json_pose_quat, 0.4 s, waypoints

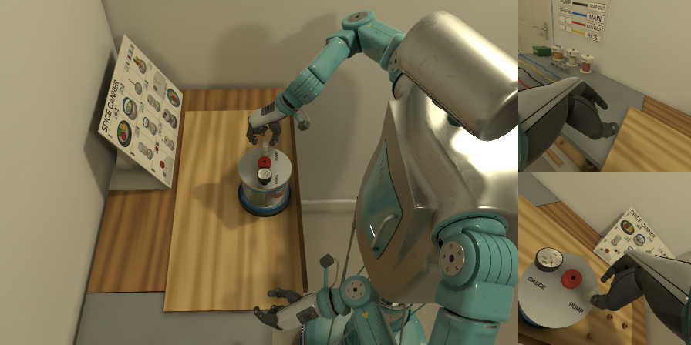R 375 -288 191, 0 0 -100, 100 -9 0, 19, tips 15 23 125, 16 71 125, 7 43 74. L 376 162 150, 62 -53 -57, -64 -76 0, 20, tips 15 -23 124, 15 -71 125, 7 -43 74. Base. Camera 385 593 1180, 0 -62 -79, -100 1 -1
{"right": {"position": [0.375, -0.288, 0.191], "rotation": [0.000, 0.740, 0.673, -0.002], "gripper": 0.019, "thumb": [0.015, 0.023, 0.125], "index": [0.016, 0.071, 0.125], "middle": [0.007, 0.043, 0.074]}, "left": {"position": [0.376, 0.162, 0.150], "rotation": [0.160, 0.834, -0.304, 0.433], "gripper": 0.020, "thumb": [0.015, -0.023, 0.124], "index": [0.015, -0.071, 0.125], "middle": [0.007, -0.043, 0.074]}, "base": [0.000, 0.000, 0.000]}

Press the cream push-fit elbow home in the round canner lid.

{"right": {"position": [0.393, -0.289, 0.191]}, "left": {"position": [0.377, 0.162, 0.150]}}
